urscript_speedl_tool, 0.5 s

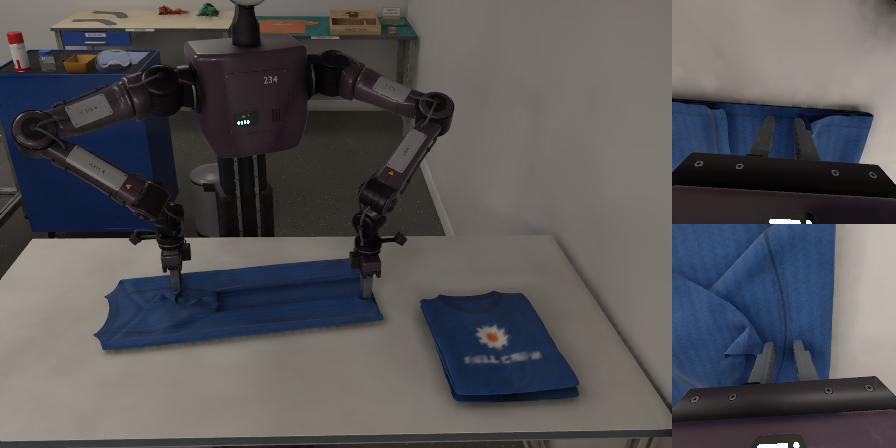R -411 928 1288, 0 100 0, -17 0 99, 24. L 89 930 1271, 0 100 0, 17 0 -99, 24. Base. Camera 1753, 1 50 87, 100 -1 0

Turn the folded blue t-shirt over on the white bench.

speedl(in_tool([-0.015, 0.031, -0.012, 0.00, 0.00, 0.00]), a=5) # right
rq_move(193) # right
speedl(in_tool([0.000, -0.032, -0.010, 0.00, 0.00, 0.00]), a=5) # left
rq_move(193) # left
set_base([0.000, 0.000, 0.000])
